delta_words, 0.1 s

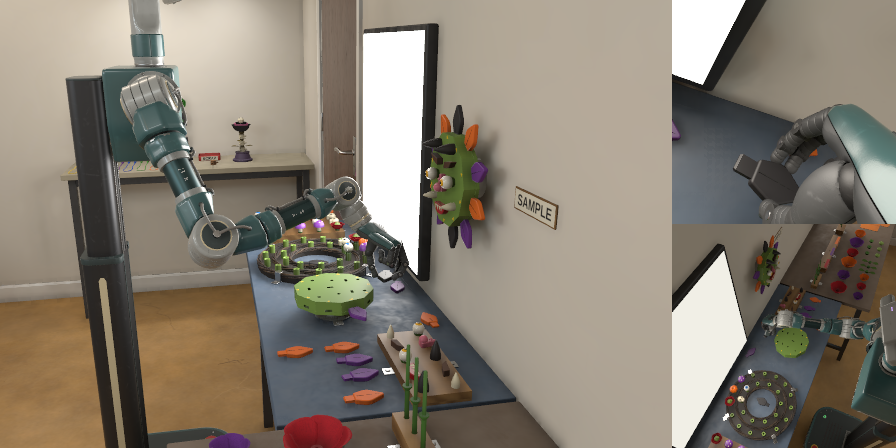R 115 533 1399, 0 100 0, 99 0 -17, 31, tips 15 22 124, 24 69 125, 6 68 125, -10 40 59, -21 40 54. Base. Camera 626, 0 28 96, 100 1 0

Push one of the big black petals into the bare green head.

R left 65 up 21 near 13 cw 17 tipleft 1 close 14t501514497i499493499m500493498r500501498l500501498 B500500500
